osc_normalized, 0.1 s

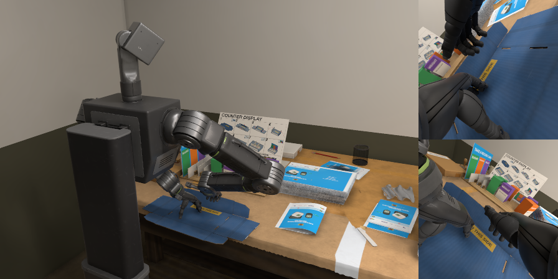R 391 -46 871, 3 23 -97, 98 20 8, 0, tips 54 80 67, 20 67 88, 4 71 93, -11 66 89, -27 58 76. L 374 28 816, -2 1 -100, -90 43 3, 81, tips 13 11 103, 18 -89 104, 4 -90 105, -11 -91 102, -24 -88 86. Base. Camera -857 -834 1672, 81 49 -33, 51 -86 -3

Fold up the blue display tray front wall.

[-0.131, -0.003, -0.024, -0.020, -0.081, -0.016, 1.00, 0.000, 0.000, 0.000, 0.000, 0.000, 0.000, 0.000, 0.000, 0.000, 0.000, 0.000, 0.000, 0.000, 0.000, 0.000, 0.060, 0.018, -0.004, -0.015, -0.020, -0.006, -1.00, 0.000, 0.000, 0.000, 0.000, 0.000, 0.000, 0.000, 0.000, 0.000, 0.000, 0.000, 0.000, 0.000, 0.000, 0.000, 0.000, 0.000, 0.000]
